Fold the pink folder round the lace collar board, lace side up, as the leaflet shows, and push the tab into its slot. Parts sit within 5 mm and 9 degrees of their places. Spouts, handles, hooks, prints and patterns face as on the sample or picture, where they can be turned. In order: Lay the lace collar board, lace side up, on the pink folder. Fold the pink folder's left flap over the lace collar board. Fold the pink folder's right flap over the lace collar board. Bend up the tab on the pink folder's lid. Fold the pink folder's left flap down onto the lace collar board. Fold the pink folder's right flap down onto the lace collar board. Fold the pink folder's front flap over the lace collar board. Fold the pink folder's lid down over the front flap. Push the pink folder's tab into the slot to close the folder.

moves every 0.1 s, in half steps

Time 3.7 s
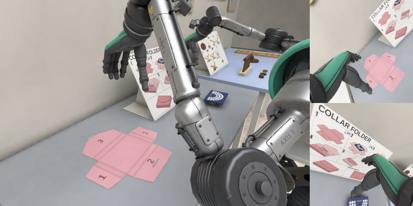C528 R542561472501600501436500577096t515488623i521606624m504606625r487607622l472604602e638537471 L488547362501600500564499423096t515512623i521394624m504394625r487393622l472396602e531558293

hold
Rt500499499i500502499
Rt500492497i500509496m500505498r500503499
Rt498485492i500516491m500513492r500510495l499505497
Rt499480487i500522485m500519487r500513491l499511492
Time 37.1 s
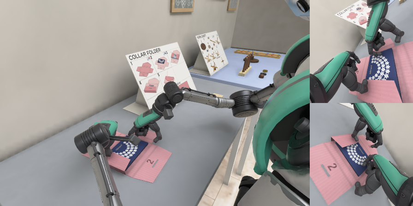C528 R495617388505600500400505504037t515511614i515583614m506544574r490540566l479539560e593591417 L466613380493594534499534406039t515490614i515417615m506456574r490460566l479461560e507593270

Lt500499500
hold
Ri500501501
hold
hold
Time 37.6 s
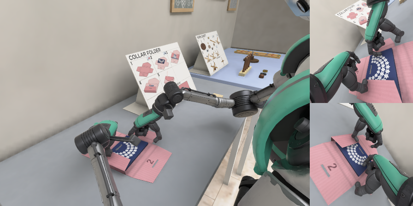C528 R495617388505600500400505504037t515511614i515583614m506544574r490540566l479539560e593591417 L466614380492594534499534406038t515489614i515417615m506456574r490460566l479461560e507593270

L496496508490500495500t500504506i500494509
L495494515478500491500t502506509i500497509
L493500517471502489500t501506508i500496507
L495514515465502487500t500503504
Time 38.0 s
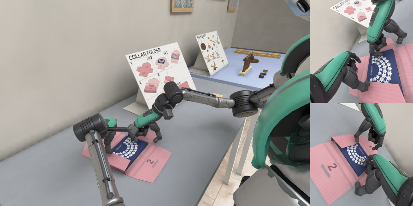C528 R495618388505600500400505504037t515511614i515583614m506544574r490540566l479539560e593591417 L466613381498598521500521402045t516495622i515412623m506456574r490460566l479461560e503590277

L497518514464504488500t499501501
L498518513466504489500t499500500
L500516511476502492500
L500514506486502497500t499499500
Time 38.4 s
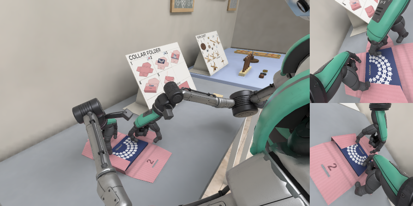C528 R495618388505600500400505504037t515511614i515583614m506544574r490540566l479539560e593591417 L466617383506600497498498400048t516497623i515411624m506456574r490460566l479461560e498584288

R502500506501498497500i500501502 L499510503493502498500t497498500
R503492514503496503500
R501484533505492513500 Lt496497500
R501480551506486521500i500499499 Lt496498499
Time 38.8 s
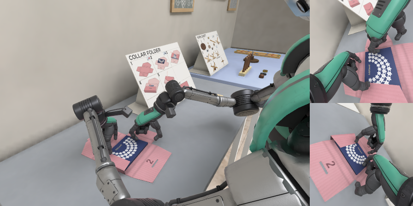C528 R495616392501600502400501501038t515511614i515584616m506544574r490540566l479539560e596591419 L465617383507600493497493400047t515496623i515411624m506456574r490460566l479461560e497583290

R504484563508482527500 Lt496498499
R504490564509482531500 Lt497498499
R505502560508484527500
R505510549505488519500
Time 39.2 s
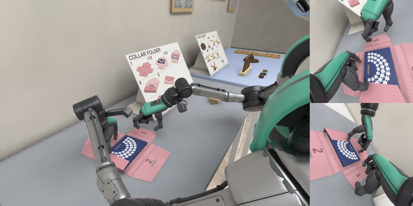C528 R495614405480598507403481488037t515511614i515583615m506544574r490540566l479539560e609589425 L466617383507600493497493400046t512495622i515411624m506456574r490460566l479461560e497583290

R505514532502492512500 L500506500t499498500
R504514516
R500510506 Lt500497500
hold
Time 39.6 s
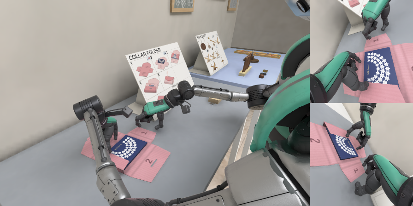C528 R496616409474596507404476484037t515511614i515583615m506544574r490540566l479539560e613588427 L466617383507600493497493400045t512494622i515411624m506456574r490460566l479461560e497583290

hold
R500500500
Lt499499500
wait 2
Lt499500500
hold
R498502501
Lt499501500
